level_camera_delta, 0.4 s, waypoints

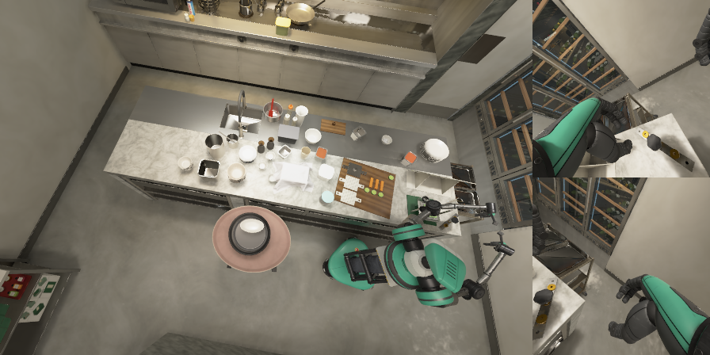R 1731 1621 151, 0 98 18, 100 0 2, 43, tips 15 18 124, 24 76 125, 6 76 125, -10 41 66, -21 39 60. L 1726 1615 362, 0 100 1, -100 0 -3, 27, tips 15 -25 124, 24 -68 125, 7 -68 125, -10 -40 66, -21 -39 59. Base. Camera 1925, 5 93 37, 100 -5 0

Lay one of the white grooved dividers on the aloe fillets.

R500500500500500500501t500500500i500500500m500500500r500500500l500500500 L500500499500500500503t500504501i499493502m499505497r500500500l500500499 B500500500
